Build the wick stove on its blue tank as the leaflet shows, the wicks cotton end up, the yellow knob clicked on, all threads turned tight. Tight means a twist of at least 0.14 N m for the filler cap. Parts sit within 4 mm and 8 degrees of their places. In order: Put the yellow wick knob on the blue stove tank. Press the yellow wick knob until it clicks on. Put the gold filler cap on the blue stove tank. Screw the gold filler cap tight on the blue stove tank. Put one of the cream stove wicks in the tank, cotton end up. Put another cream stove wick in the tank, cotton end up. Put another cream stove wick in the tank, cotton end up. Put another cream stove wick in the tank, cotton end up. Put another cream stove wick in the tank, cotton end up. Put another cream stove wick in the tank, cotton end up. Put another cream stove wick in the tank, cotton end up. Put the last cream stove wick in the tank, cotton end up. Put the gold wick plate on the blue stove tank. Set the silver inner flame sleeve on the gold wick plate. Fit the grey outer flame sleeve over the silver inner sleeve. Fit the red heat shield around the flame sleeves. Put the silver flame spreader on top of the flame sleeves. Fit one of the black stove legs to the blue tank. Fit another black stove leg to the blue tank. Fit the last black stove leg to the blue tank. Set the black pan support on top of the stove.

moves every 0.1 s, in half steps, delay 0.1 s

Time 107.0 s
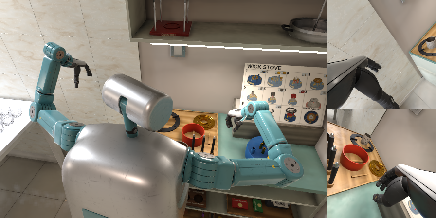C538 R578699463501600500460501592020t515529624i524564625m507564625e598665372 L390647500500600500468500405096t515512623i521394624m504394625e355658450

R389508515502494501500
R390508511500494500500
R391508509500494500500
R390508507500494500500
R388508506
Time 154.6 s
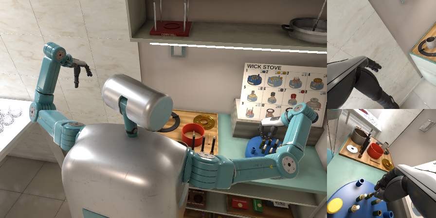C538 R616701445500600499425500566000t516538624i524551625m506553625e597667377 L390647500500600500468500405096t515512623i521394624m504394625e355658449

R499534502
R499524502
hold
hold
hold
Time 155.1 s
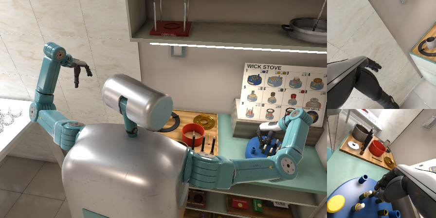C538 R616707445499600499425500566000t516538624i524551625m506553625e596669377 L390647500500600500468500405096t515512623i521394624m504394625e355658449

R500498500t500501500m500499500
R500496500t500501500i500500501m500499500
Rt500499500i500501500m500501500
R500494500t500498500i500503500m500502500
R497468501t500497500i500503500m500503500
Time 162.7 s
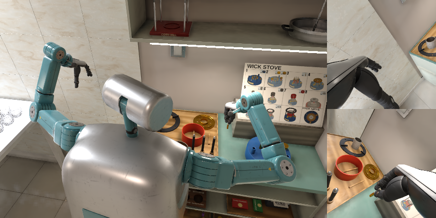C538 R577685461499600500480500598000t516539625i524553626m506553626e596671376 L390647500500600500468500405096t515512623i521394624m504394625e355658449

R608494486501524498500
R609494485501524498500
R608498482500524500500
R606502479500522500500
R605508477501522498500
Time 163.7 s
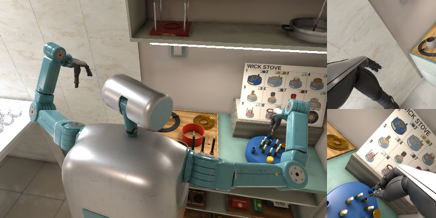C538 R628690451500600500519500598000t516539625i524553626m506553626e599666366 L390647500500600500468500405096t515512623i521394624m504394625e355658449

R500502500501500498500
hold
R497502501
R497516503
R497532503e500504494
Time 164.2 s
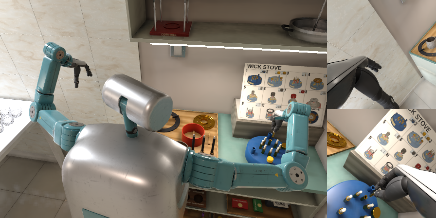C538 R629691451500600500520500598000t516539625i524553626m506553626e599666366 L390647500500600500468500405096t515512623i521394624m504394625e355658450

R499536504
R499532502
R500532500
R501534498
R501538496
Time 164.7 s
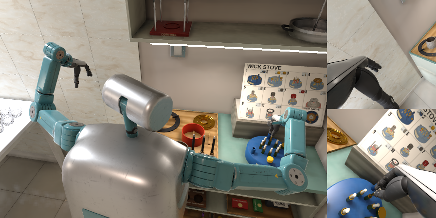C538 R628699452500600500520500598000t516539625i524553626m506553626e598668364 L390647500500600500468500405096t515512623i521394624m504394625e355658450

R502538494
R501524496
hold
hold
Ri500498499m500498499
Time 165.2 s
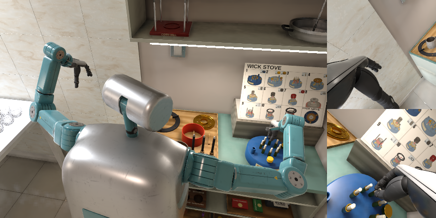C538 R629706451500600500520500598000t516539625i524553626m506553626e598670362 L390647500500600500468500405096t515512623i521394624m504394625e355658450

R500498500t500500499i500501499m500501499
Rt500495500i501508501m500507500
R500494500t500491500i501510501m500511500
R500482500t499491500i500508499m500510500
R500470500i499506499
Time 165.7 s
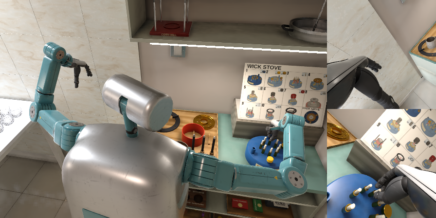C538 R629705451500600500520500598013t515533624i525560627m506561625e598670362 L390647500500600500468500405096t515512623i521394624m504394625e355658450

R500466500i499503499
R500470500t500499500
R500482500
hold
hold
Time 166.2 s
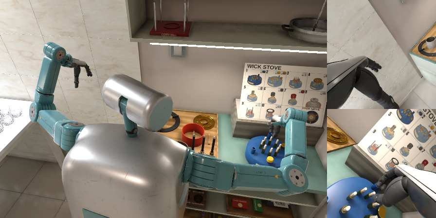C538 R629699451500600500520500598020t515529624i524564625m506565625e598667363 L390647500500600500468500405096t515512623i521394624m504394625e355658450

hold
Rt500499501i500502501m500499500
Rt500491502i499512503m499493496
Rt500476502i498525502m499480476
Rt501469500i495534499m500479459
Rt500468497i495528497m501489459
Ri494517496m501499474
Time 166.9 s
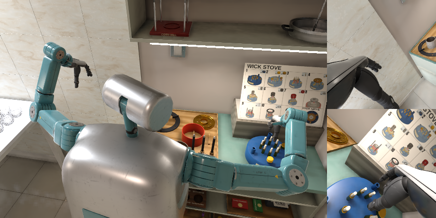C538 R629699451500600500520500598051t515503626i520595627m506543592e598668363 L390647500500600500468500405096t515512623i521394624m504394625e355658450

Rm500501489
Rt500496499m500500496
hold
R493486502t500510501i499495501
R482462502500496500500t500512502i499489502
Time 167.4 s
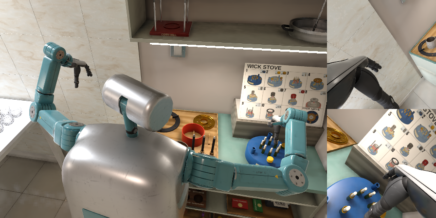C538 R629699451500600500520500598072t515488623i516606624m506543575e598668363 L390647500500600500468500405096t515512623i521394624m504394625e355658450

R461442508500492500500t500512501i499489501
R433438515500490500500t500510500i500487500
R415448526499490502500t500505501i500495501m500500499
R406464533499490502500t500499500i501500500m501500500
R402478540500490500500t500502500i500498500m501500500
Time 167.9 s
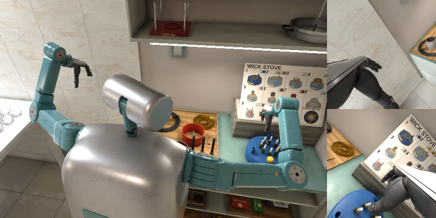C538 R613685455500600500513500599048t515504625i515590626m506543574e599665366 L390647500500600500468500405096t515512623i521394624m504394625e355658450

R402490547500490500500t501509500i501490500m500500499
R406502552499490502500t500498499i500500499m499500500
R410512558499490502500t500500499i500500499
R413520561500488500500m500500501
R417528564502488501500
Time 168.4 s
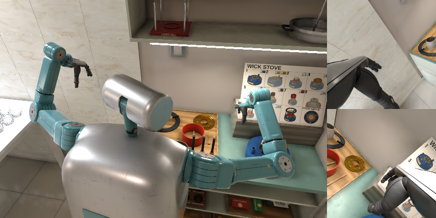C538 R586685470500600499503501600045t515505624i515587625m506543574e594671384 L390647500500600500468500405096t515512623i521394624m504394625e355658450

R422536568502490501500t500501500
R429544571500490500500
R435548573500490500500e463516559
R439554572502490501500
R446558572502490501500
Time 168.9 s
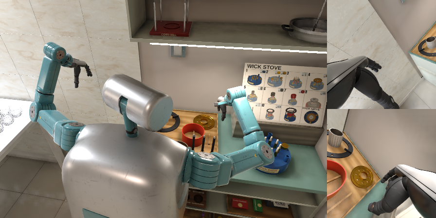C538 R568696487500600499494501600044t515506624i515587625m506543574e586675397 L390647500500600500468500405096t515512623i521394624m504394625e355658450

R450564572502488501500
R457570570502488501500
R464576568502490501500
R474574557501492498500
R484568541501492498500
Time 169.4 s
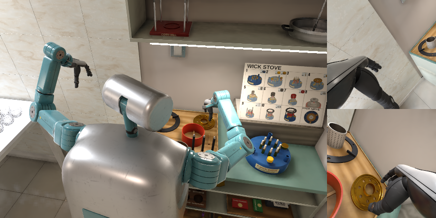C538 R556714506499600499484501599044t515506624i515587625m506543574e572679411 L390647500500600500468500405096t515512623i521394624m504394625e355658450

R492548525
hold
R502504501502500501500
hold
hold
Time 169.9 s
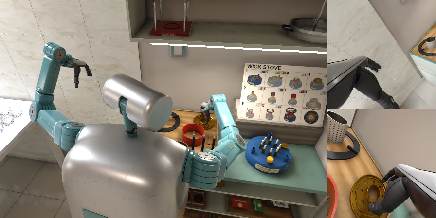C538 R554722510500600500481500598044t515506624i515587625m506543574e566681416 L390647500500600500468500405096t515512623i521394624m504394625e355658450

R500516506500498500500t500505500i500495500
R499532510
R499538508501498498500t500501500i500498500
R501534503t500506500i500492500m500500499
R501522498t500501500i500499500m500500499
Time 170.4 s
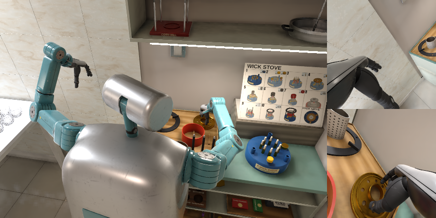C538 R554728511500600500480500598038t515510624i515583625m506543574e564682417 L390647500500600500468500405096t515512623i521394624m504394625e355658450

Rt500505500i500495500
R500504500t501500500i500503500m500500501
Rt501500500m500500501
hold
Rt500503500i500497500
R500502500t500508500i500491500
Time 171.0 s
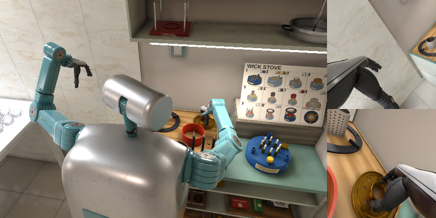C538 R554729511500600500480500598036t515512624i515581625m506544575e563683417 L390647500500600500468500405096t515512623i521394624m504394625e355658450

Rt500512500i500488500
R500500500t500504500i500497500
Rt501513498i501488498m500500497
Rt502524495i503477495
Rt502528493i503473493m500500497
Rt502529493i503471492m500500497
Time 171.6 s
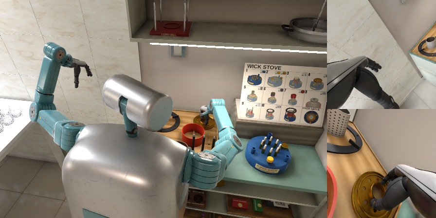C538 R554729511500600500480500598028t515517624i515576625m506544572e563683417 L390647500500600500468500405096t515512623i521394624m504394625e355658450

Rt502529493m500500497
Ri504471492m500500497
Rt503530492m500500497
R500502500
R500496500m500500497
R501472498
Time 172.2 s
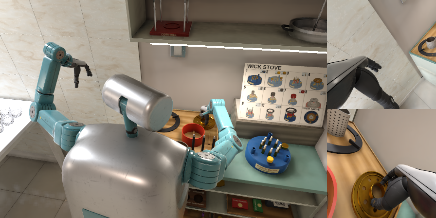C538 R554729511500600500480500598027t515518624i515575625m506544566e563683417 L390647500500600500468500405096t515512623i521394624m504394625e355658450

R502442494m500500497
R503410486502502501500
R507394475502504501500
R512394464500504500500m500501499e543468481
R517398455499504502500e544466477
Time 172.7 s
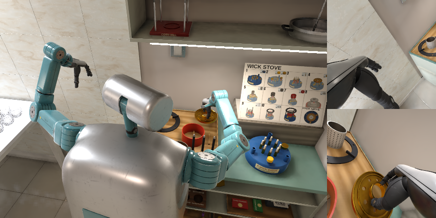C538 R556710507500600501482499598027t515518624i515575625m506544564e569679415 L390647500500600500468500405096t515512623i521394624m504394625e355658450

R523406446499504502500e543470473
R527408440500504500500
R533416435498504499500
R539422431
R546432427499504502500
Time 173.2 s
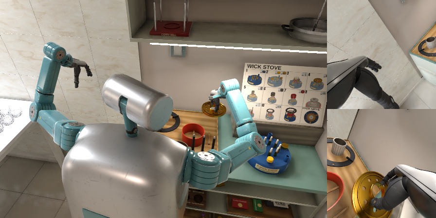C538 R564685490500600501485499599028t515518624i515575625m506545563e583671404 L390647500500600500468500405096t515512623i521394624m504394625e355658449

R552440423
R559450421497504501500
R563460420
R572474421500504500500
R577488423500504500500
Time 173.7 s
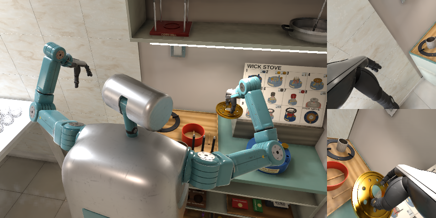C538 R578674472500600501488499599028t515518624i515575625m506545563e592667392 L390647500500600500468500405096t515512623i521394624m504394625e355658449

R582502427
R582514433498504499500
R583526437
R583534444500504500500
R585542451500504500500
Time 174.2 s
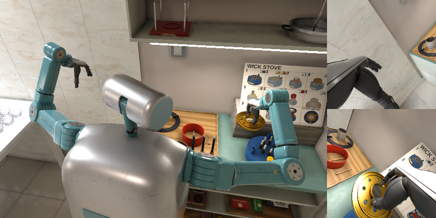C538 R600678454500600500492500600028t515518624i515575625m506545563e598665370 L390647500500600500468500405096t515512623i521394624m504394625e355658449

R583550456498504499500e503486442
R581558462498504499500
R577562467500504500500
R563558477
R545548486500502500500
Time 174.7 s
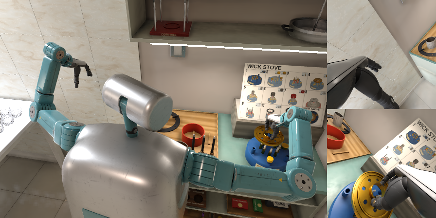C538 R621693443500600500495500600028t515518624i515575625m506545563e599663356 L390647500500600500468500405096t515512623i521394624m504394625e355658449

R522526493t504529492
hold
hold
hold
hold
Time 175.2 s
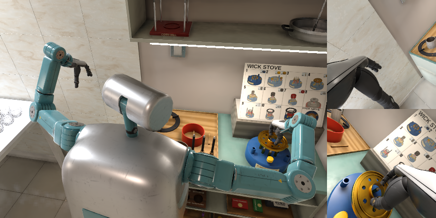C538 R626699442500600500496500600028t517518624i515576625m506545563e599665355 L390647500500600500468500405096t515512623i521394624m504394625e355658449

R500502500
R499506502500498500500
R499510502500496500500
R500508500
R500508500
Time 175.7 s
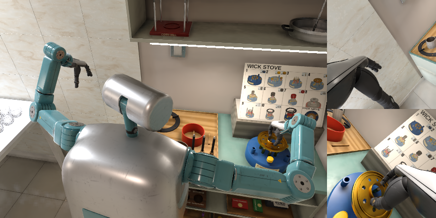C538 R626700443500600500494500600028t517518624i515576625m506545563e599665356 L390647500500600500468500405096t515512623i521394624m504394625e355658449

R500508500
R500508500t501529493
R500508500
R500508500
R500508500
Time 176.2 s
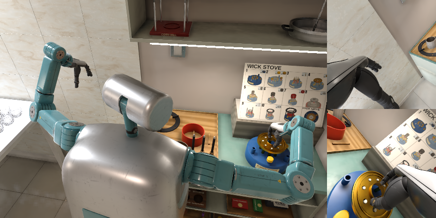C538 R626703443500600500494500600028t516517624i515575625m506545563e598666356 L390647500500600500468500405096t515512623i521394624m504394625e355658449

R500508500
R500508500
R500508500
R498506499
R498506499
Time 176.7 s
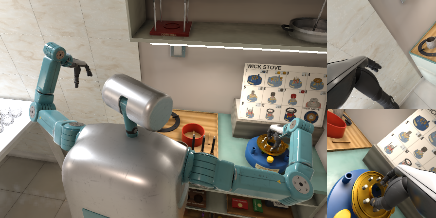C538 R626706443500600500494500600028t516517625i515575625m506545563e598667356 L390647500500600500468500405096t515512623i521394624m504394625e355658449

R500504500
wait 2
Rt500521495i502479495
Rt500506499i501494499
Rt500499500i500501500
R500494500t500499500i500501500
R498476499t500498500i500502500
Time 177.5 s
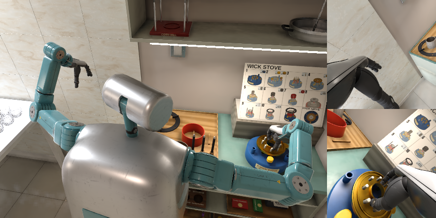C538 R626707443500600500494500600031t516515625i515577625m506545563e598668356 L390647500500600500468500405096t515512623i521394624m504394625e355658449

R498458499t500498500i500502500
R493446502t500494500i500506500m500499502
R485444507500498500500t500490500i500511500m500499506
R466458520t499487500i500514500m500498507
R445478532500498500500t499491500i500509500m500499507
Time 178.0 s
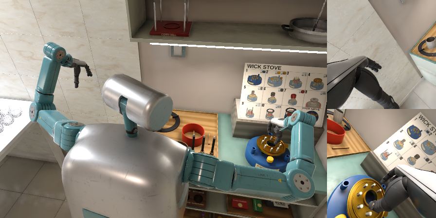C538 R623695444500600501493499600042t516508625i515586625m506543567e599665357 L390647500500600500468500405096t515512623i521394624m504394625e355658449

R426494542500496500500m500500505
R414500549500494500500m500501504
R406502552500494500500
R405502554500494500500
R405502554
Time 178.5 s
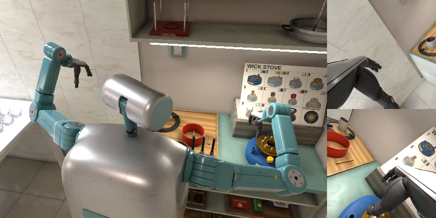C538 R602694456501600500489500599052t515501625i515592625m506543574e598669364 L390647500500600500468500405096t515512623i521394624m504394625e355658449

R406500552499494502500
R406500552499494502500
R406500552502494501500
R405500554
R406500552500494500500
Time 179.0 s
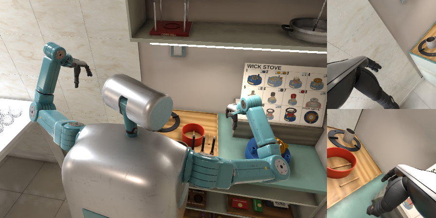C538 R576694470500600500484500599052t515501625i515592625m506544574e593675380 L390647500500600500468500405096t515512623i521394624m504394625e355658449

R406502552500494500500
R406504552500494500500
R405504554
R406506552500496500500
R406508552502494501500
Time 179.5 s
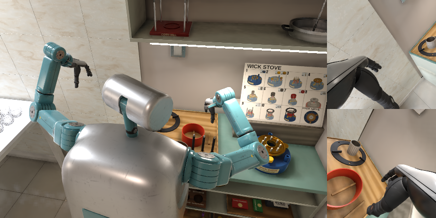C538 R551695484500600500480500598052t515501625i515592625m506544574e583679399 L390647500500600500468500405096t515512623i521394624m504394625e355658449

R406508552502494501500
R406510552500494500500e446494560
R406510552500494500500
R408512553502496501500
R408514553502496501500
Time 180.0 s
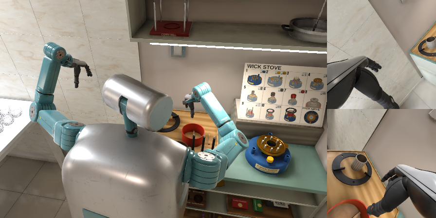C538 R523698499500600500475500597052t515501625i515592625m506544574e564678419 L390647500500600500468500405096t515512623i521394624m504394625e355658450

R407518550502494501500
R407518550502494501500
R408522551502494501500
R411526550
R426526542501496498500e434472526
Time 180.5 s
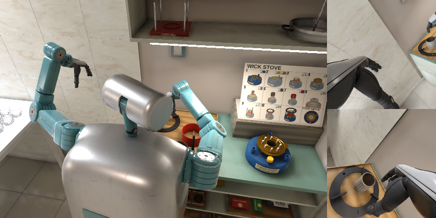C538 R499703513500600500470500595052t515501625i515592625m506544574e542674430 L390647500500600500468500405096t515512623i521394624m504394625e355658450

R447526531e457468519
R475516517502498501500e482480509
R492506506
hold
hold
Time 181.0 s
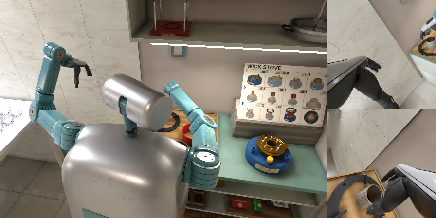C538 R491707517501600500468500595052t515501625i515592625m506544574e536669433 L390646500500600500468500405096t515512623i521394624m504394625e355658449

R504518501t500502500i500497500e507502498
R505534504t500504500i500495500e510504497
R503540503501500503500i500495500e509504499
R500534500t500504500i500496500e509500499
R500520500t500504500
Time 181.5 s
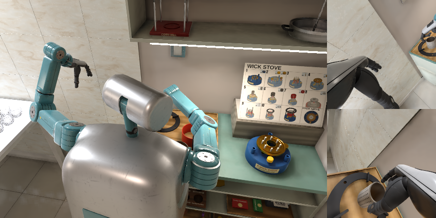C538 R492713517500600500468500595047t515504625i515587625m506544574e537670433 L390647500500600500468500405096t515512623i521394624m504394625e355658450

R502508501
Rt500505500i500493500m500500499
Rt500501500i500499500m500500501
Rt500503500i500496500m499500500
Rt500500499i500498500m500500501
Rt500506500i500495500
Rt500504500i500495500
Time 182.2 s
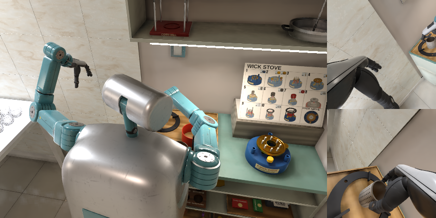C538 R492715517499600501468499595038t515510624i515581625m506543574e538670432 L390647500500600500468500405096t515512623i521394624m504394625e355658449

Rt500505500i500495500
Ri500495500m500500499
Rt501511499i501489499m500500497
Rt501516498i501484497
Rm500500497
Rt501517498i502483497m500500497
Rm500500497
Rm500500497
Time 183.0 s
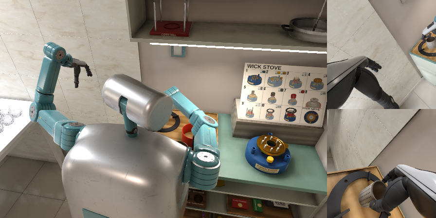C538 R492715517499600501468499595034t515512624i515578625m506544570e538670432 L390647500500600500468500405096t515512623i521394624m504394625e355658449

R500496500
R500478500m500500497e505482504
R501456498e513466506
R506442496m500500497e517464506
R513438492e522470503
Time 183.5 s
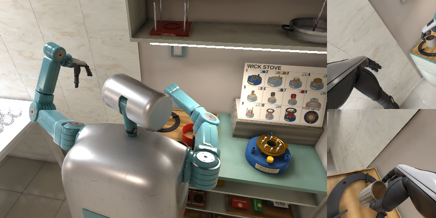C538 R492709517499600501468499595034t515512624i515578625m506544566e539667433 L390647500500600500468500405096t515512623i521394624m504394625e355658449

R526442486498498499500m500501498e535476497
R542446476498496499500e550482490
R560452466500496500500e568488479
R576454458500496500500e578494470
R585460451500494500500e581502462
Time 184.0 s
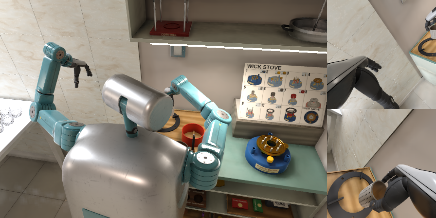C538 R503695511500600501466499594034t515512624i515578625m506545564e551661431 L390647500500600500468500405096t515512623i521394624m504394625e355658450

R590464448498494499500
R594468448498494499500
R595472446497494501500
R595476446497494501500
R595480446
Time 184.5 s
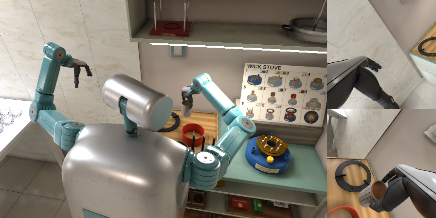C538 R527686497500600501461499592034t515512624i515578625m506545564e572661419 L390647500500600500468500405096t515512623i521394624m504394625e355658450

R597482446500496500500
R597484446500494500500
R597486445498494499500
R595488444498494499500e545488431
R595490446498494499500
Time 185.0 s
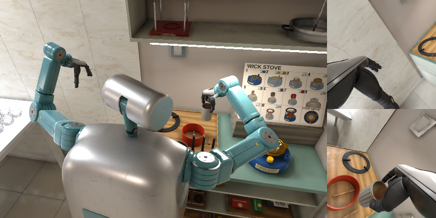C538 R553681483500600501457499590034t515512624i515578625m506545564e588661402 L390647500500600500468500405096t515512623i521394624m504394625e355658450

R597492446498496499500
R597496445497496501500
R597496445500494500500
R595496446500494500500
R595498446
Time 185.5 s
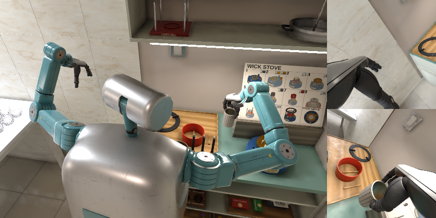C538 R579680468500600501452499588034t515512624i515578625m506545564e596659384 L390647500500600500468500405096t515512623i521394624m504394625e355658449

R597502446498496499500
R597504445498494499500
R595506444500494500500
R595508444500496500500
R597510446498496499500e504484482
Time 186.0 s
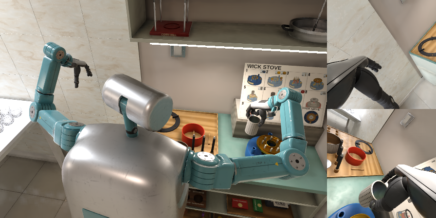C538 R607681452499600501448499585034t515512624i515578625m506545564e600657371 L390647500500600500468500405096t515512623i521394624m504394625e355658449

R592514449498494499500e501488492
R578516457
R558516467
R532510481499498497500
hold
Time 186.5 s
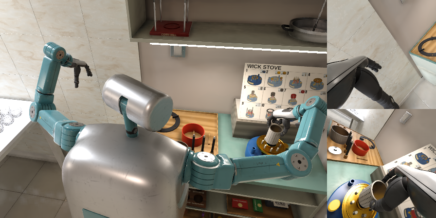C538 R625684442499600501446499584034t515512624i515578625m506545564e600655370 L390646500500600500468500405096t515512623i521394624m504394625e355658450

hold
hold
R499502502
R499506502
R501510503
